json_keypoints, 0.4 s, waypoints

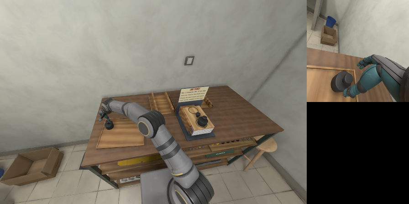R 543 404 107, -1 0 -100, 71 71 -1, 71, tips 13 -2 104, 17 81 106, 4 81 105. Base. Camera 22 146 695, 73 -13 -67, -17 -99 0
{"arm": {"points": [544.5, 405.1, 226.5, 511.2, 372.2, 107.0, 575.3, 436.7, 106.0], "thumb": [13.0, -2.4, 104.5], "index": [17.5, 81.3, 105.6], "middle": [3.6, 81.1, 105.3]}, "base": [0.0, 0.0, 0.000]}

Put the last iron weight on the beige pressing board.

{"arm": {"points": [544.5, 405.2, 155.0, 510.8, 371.9, 35.5, 575.8, 437.2, 34.5], "thumb": [12.7, -2.9, 104.5], "middle": [3.7, 81.5, 105.3]}, "base": [0.0, -0.1, 0.000]}
